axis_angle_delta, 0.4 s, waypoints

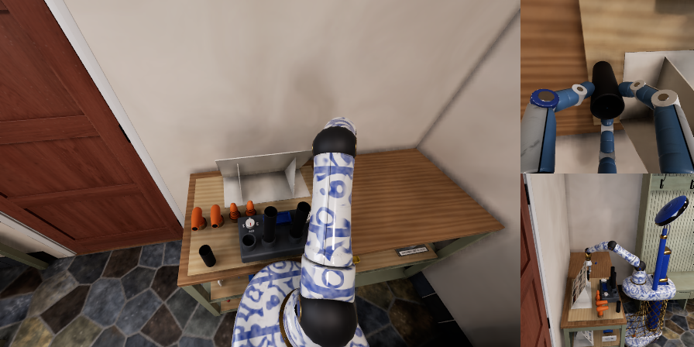R 570 -245 112, 6 10 -99, 51 85 12, 34, tips 0 -26 146, 21 11 146, -22 12 146. Base. Camera 19 138 779, 68 -11 -73, -16 -99 0

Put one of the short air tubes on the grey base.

position: -3.2 -0.4 3.4; rotation: -0.74 -0.24 -0.62 0.1; gripper: 1.9; thumb: 0.0 1.1 -0.4; index: -1.2 -0.6 -0.5; middle: 1.3 -0.8 -0.6
